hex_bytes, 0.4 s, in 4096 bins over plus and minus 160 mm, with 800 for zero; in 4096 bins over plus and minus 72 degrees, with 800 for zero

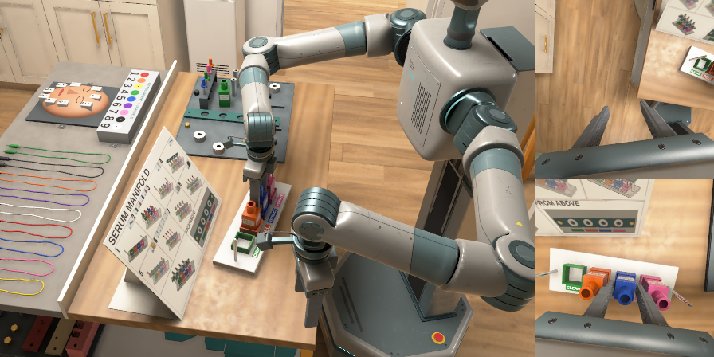R -8 1102 1072, 0 100 0, 31 0 95, 51. L 89 904 594, 0 100 0, -19 0 98, 71. Base. Camera 1181, 1 69 72, 100 -2 0

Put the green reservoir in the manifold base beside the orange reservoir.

80B81E6798008008009AF80080080080080080072C800800800
